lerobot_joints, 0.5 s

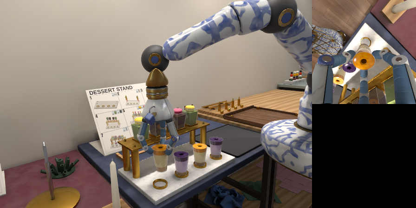R joints -82 51 -30 69 24 67 42, 298 523 141, 0 -2 -100, 99 17 0, 42, tips 0 -30 146, 25 14 146, -26 15 146. Torso joints 525. Base. Camera -156 869 399, 78 -58 -22, -60 -80 -4
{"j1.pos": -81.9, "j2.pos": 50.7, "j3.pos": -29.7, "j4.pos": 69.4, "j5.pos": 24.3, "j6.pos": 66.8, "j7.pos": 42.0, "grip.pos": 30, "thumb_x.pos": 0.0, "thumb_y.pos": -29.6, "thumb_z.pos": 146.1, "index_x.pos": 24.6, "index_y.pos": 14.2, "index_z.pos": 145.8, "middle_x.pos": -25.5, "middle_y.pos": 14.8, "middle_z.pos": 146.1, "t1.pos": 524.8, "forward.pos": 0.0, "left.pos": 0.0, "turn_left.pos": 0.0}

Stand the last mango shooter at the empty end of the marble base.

{"j1.pos": -81.4, "j2.pos": 52.8, "j3.pos": -28.5, "j4.pos": 70.4, "j5.pos": 25.1, "j6.pos": 63.1, "j7.pos": 41.4, "grip.pos": 19, "thumb_x.pos": 0.0, "thumb_y.pos": -22.1, "thumb_z.pos": 144.3, "index_x.pos": 16.2, "index_y.pos": 9.0, "index_z.pos": 142.6, "middle_x.pos": -16.6, "middle_y.pos": 9.3, "middle_z.pos": 143.0, "t1.pos": 524.8, "forward.pos": 0.0, "left.pos": 0.0, "turn_left.pos": 0.0}
